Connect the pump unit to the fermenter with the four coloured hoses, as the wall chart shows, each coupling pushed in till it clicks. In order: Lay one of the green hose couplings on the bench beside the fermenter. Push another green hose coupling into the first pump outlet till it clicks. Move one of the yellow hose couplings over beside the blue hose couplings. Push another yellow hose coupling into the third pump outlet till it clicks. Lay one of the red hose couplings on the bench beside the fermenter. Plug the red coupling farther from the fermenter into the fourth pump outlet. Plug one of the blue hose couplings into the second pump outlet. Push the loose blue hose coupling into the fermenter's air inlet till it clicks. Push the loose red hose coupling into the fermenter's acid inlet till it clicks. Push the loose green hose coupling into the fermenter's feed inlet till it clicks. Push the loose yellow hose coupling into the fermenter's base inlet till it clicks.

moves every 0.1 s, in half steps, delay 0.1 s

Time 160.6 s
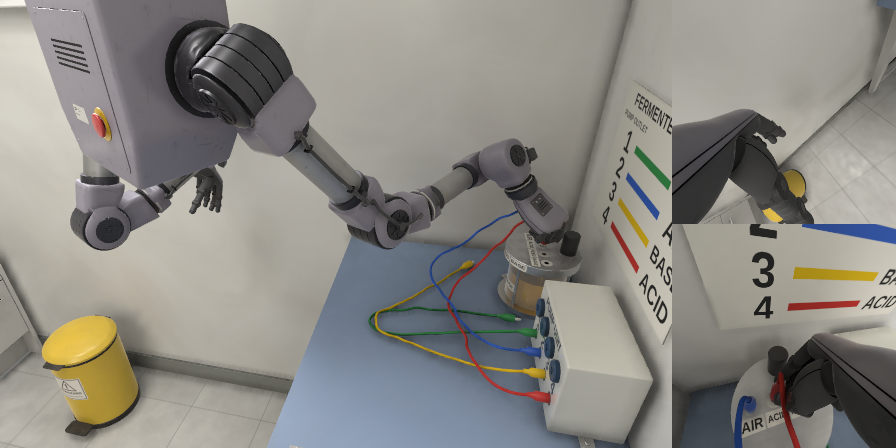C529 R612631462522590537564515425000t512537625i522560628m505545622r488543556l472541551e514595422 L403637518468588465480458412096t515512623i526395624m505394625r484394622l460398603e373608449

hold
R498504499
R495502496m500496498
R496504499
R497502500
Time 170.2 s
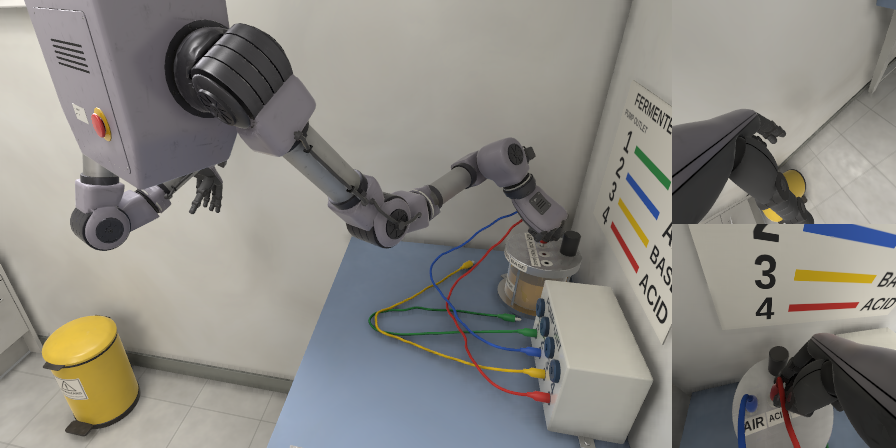C529 R611631463523591535564513425001t512536625i521558628m505544622r488543556l472541551e514595422 L403637518468588465480458412096t515512623i526395624m505394625r484394622l460398603e373608449

Rt505523492i498481494m500497499
Rt505526491i498480493
Rt505528490i498479493m500496498
Rm500496498
hold
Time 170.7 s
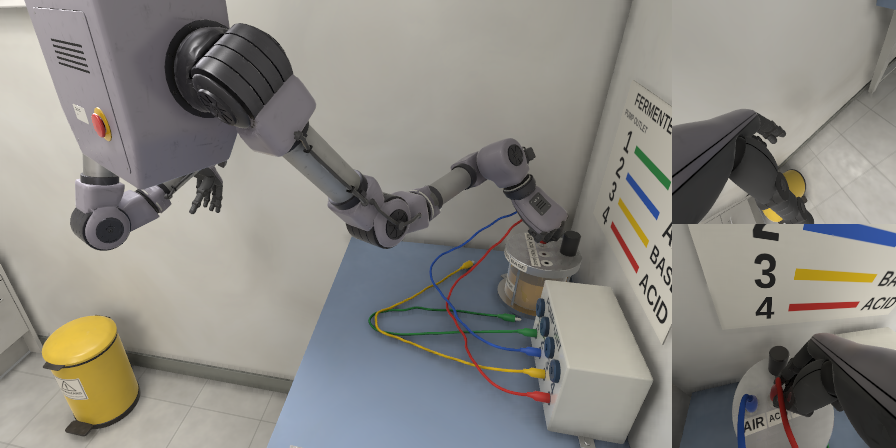C529 R612631463523590536564513425000t512535626i521557627m505543622r488543556l472541551e514595422 L403637518468588465480458412096t515512623i526395624m505394625r484394622l460398603e373608449

Rt506528489
R498508499
hold
R500506500
R499504502
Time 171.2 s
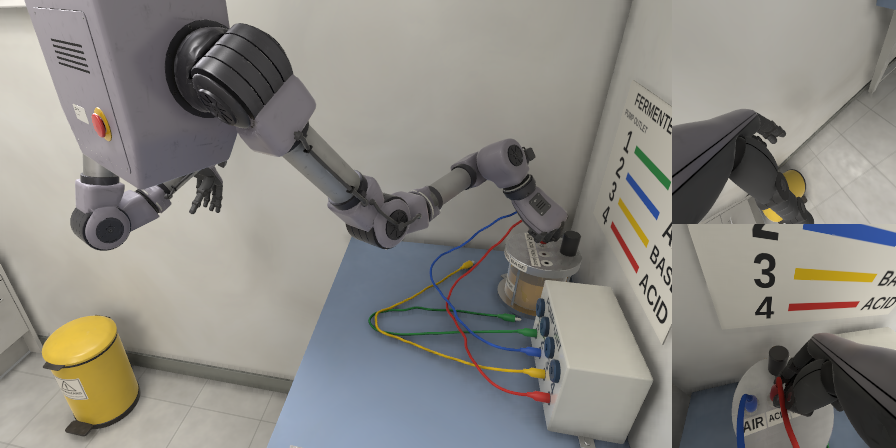C529 R611631463523590536564513425000t512535626i521558628m505543622r488543556l472541551e514595422 L403637518468588465480458412096t515512623i526395624m505394625r484394622l460398603e373608449

R497504500
R499502502
hold
R503502502
R504500501
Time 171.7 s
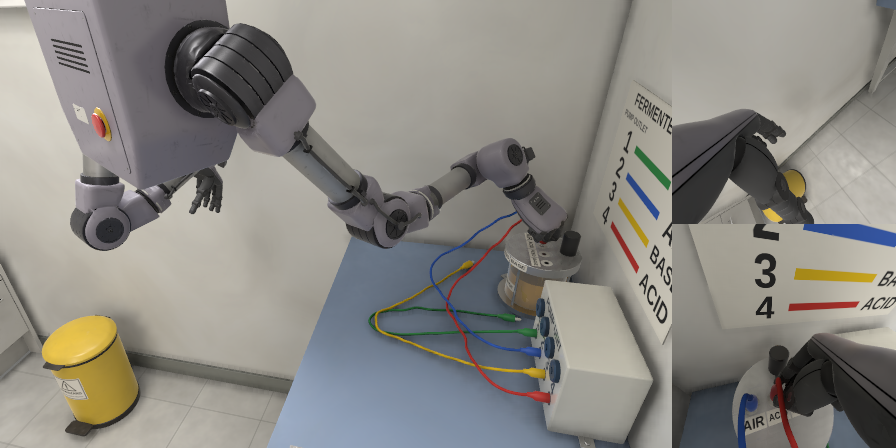C529 R611631463523591535564513425000t512535626i521558628m505543622r488543556l472541551e514595422 L403637518468588465480458412096t515512623i526395624m505394625r484394622l460398603e373608449

hold
R501504498
R501506498
hold
R502506501
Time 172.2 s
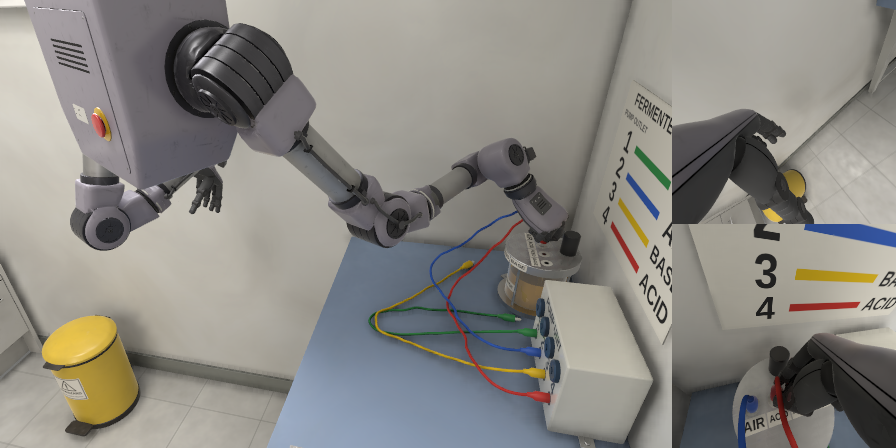C529 R612631463523591536564513425000t512535626i521558628m505543622r488543556l472541551e514594423 L403637518468588465480458412096t515512623i526395624m505394625r484394622l460398603e373608449

R501506498
R500502497
R498504496
hold
R500506500
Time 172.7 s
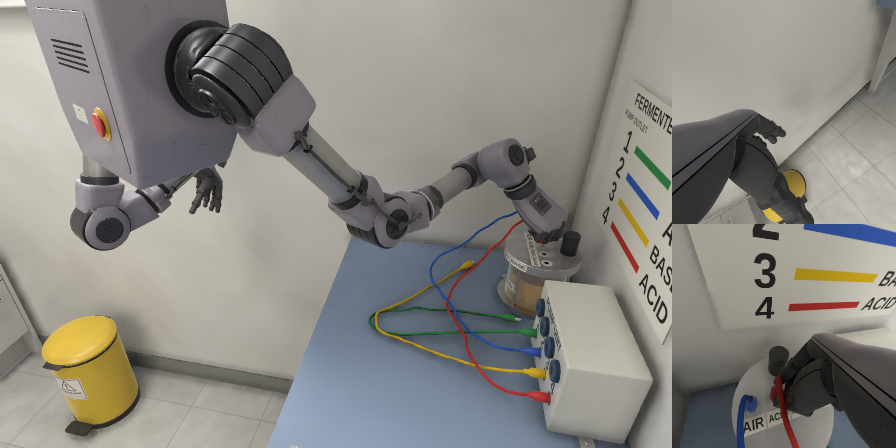C529 R612631462523591536564513425000t512535626i521558628m505543622r488543556l472541551e514594422 L403637518468588465480458412096t515512623i526395624m505394625r484394622l460398603e373608449

R500508500
hold
R497506498
R498504499
hold
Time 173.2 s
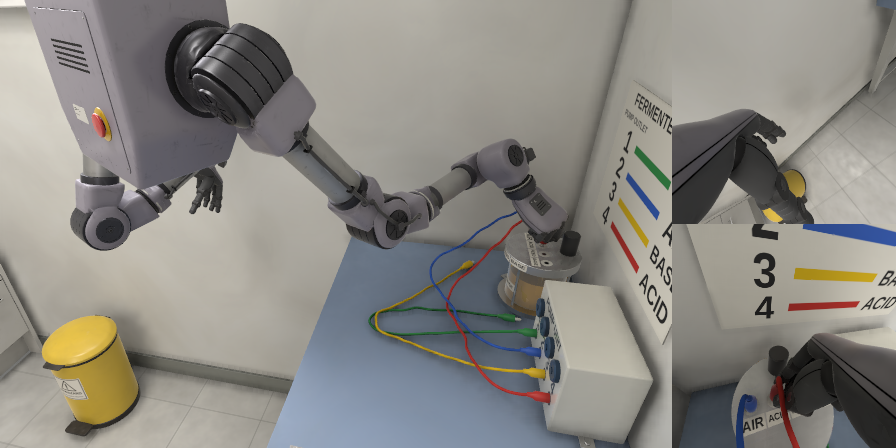C529 R611631462523590536564513425000t512535626i521558628m505543622r488543556l472541551e514595422 L403637518468588465480458412096t515512623i526395624m505394625r484394622l460398603e373608449

R500506500
R498508499
hold
hold
R496506499
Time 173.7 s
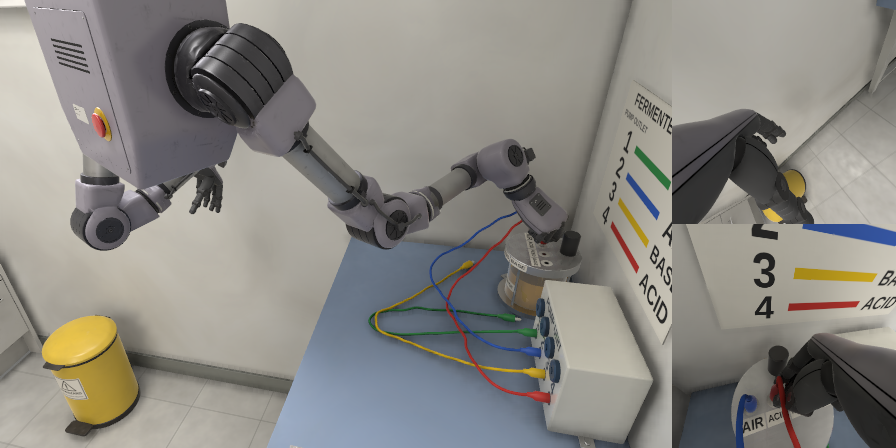C529 R611631462523590536564513425000t512535626i521558628m505543622r488543556l472541551e514595422 L403637518468588465480458412096t515512623i526395624m505394625r484394622l460398603e373608449

hold
R497506500
hold
R499508502
hold
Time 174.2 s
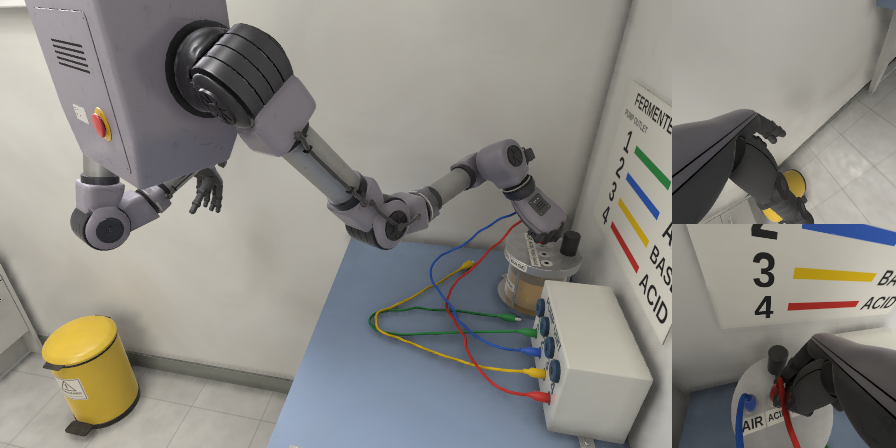C529 R611631462524590536564513425000t512535626i521558628m505543622r488543556l472541551e514595422 L403637518468588465480458412096t515512623i526395624m505394625r484394622l460398603e373608449

R497508500
R496506502
hold
hold
hold
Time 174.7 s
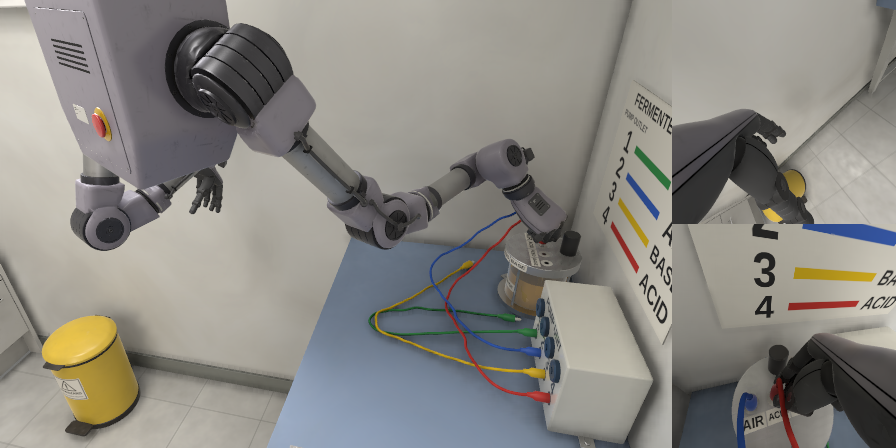C529 R611631463524590536564513425000t512535626i521558628m505543622r488543556l472541551e514595422 L403637518468588465480458412096t515512623i526395624m505394625r484394622l460398603e373608449

R497508500
hold
R498508503
R498506503
R497506500
hold
R498508499
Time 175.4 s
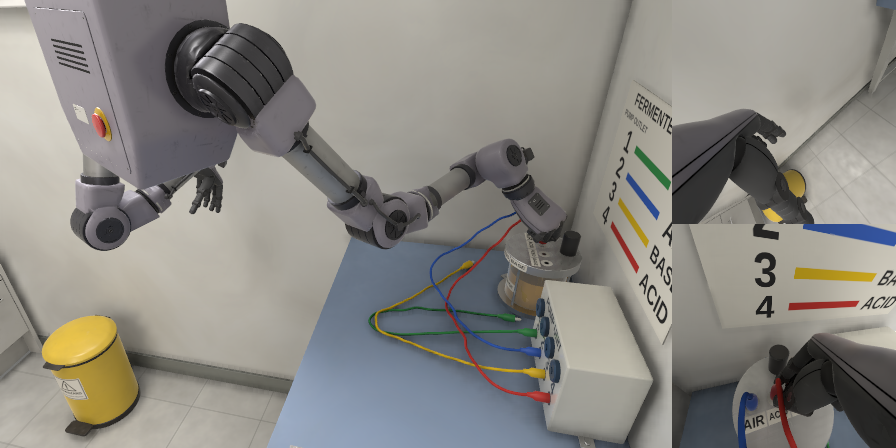C529 R611632463524590536564513425000t512535626i521558628m505543622r488543556l472541551e514595422 L404637518468588465480458412096t515512623i526395624m505394625r484394622l460398603e373608449

hold
R499508502
R500506503
R499506502
R498506499
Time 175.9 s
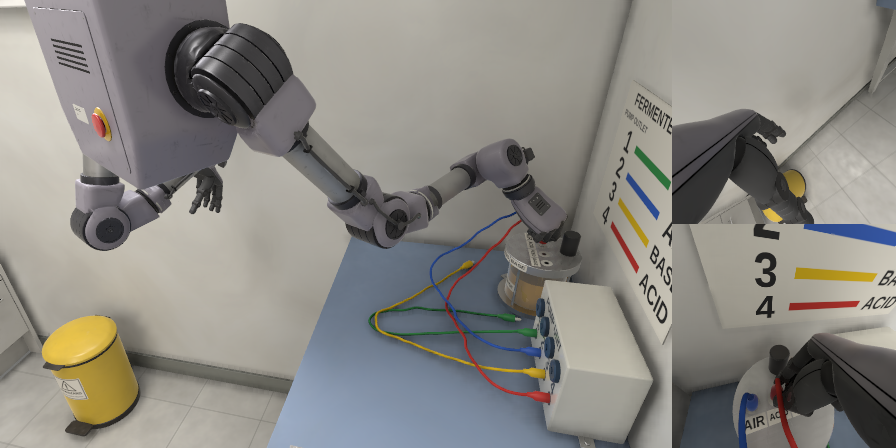C529 R611632463523590536564513425000t512535626i521558628m505543622r488543556l472541551e514595423 L403637518468588465480458412096t515512623i526395624m505394625r484394622l460398603e373608449

hold
R497508500
R497510500
R500508500
R502506501
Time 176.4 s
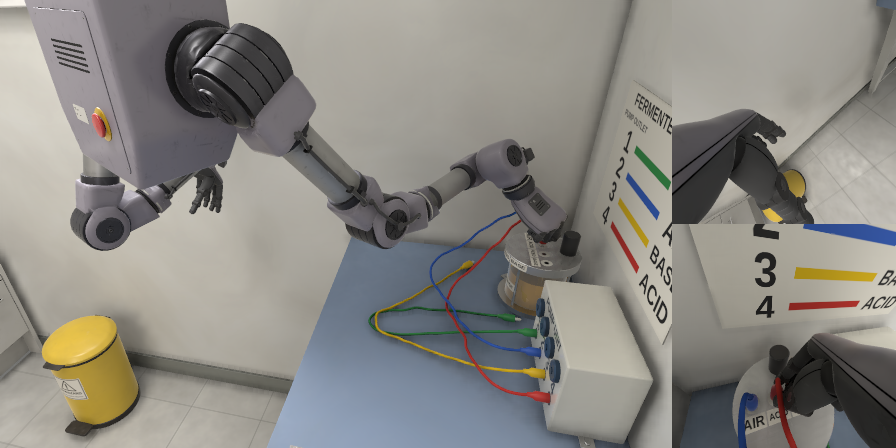C529 R611632463524590536564513425000t512535626i521558628m505543622r488543556l472541551e514595422 L404637518468588465480458412096t515512623i526395624m505394625r484394622l460398603e373608449

R499506502
R497506500
hold
R498508499
hold
